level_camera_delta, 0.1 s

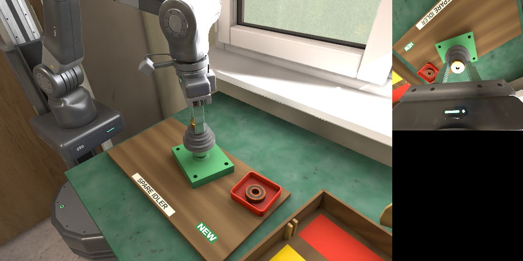R -28 335 477, 0 100 0, -21 0 98, 43. Camera 482, -5 60 79, 100 9 0

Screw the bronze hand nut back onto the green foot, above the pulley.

R500500500500500500494
